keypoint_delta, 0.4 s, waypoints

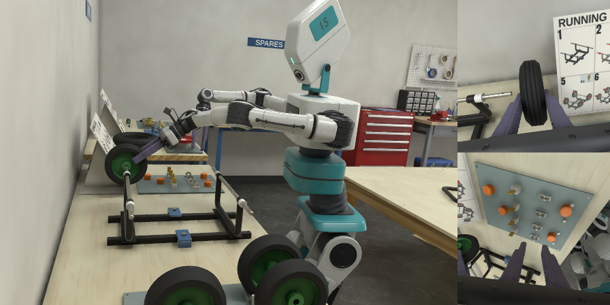R -109 375 1745, -4 82 -57, 92 25 30, 34. L -319 374 1455, -78 58 -22, -27 -1 96, 44. Base. Camera 533, 2 22 98, 100 -8 0

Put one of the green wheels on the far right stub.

R501500500 L513499453501498490495498510 B500500500
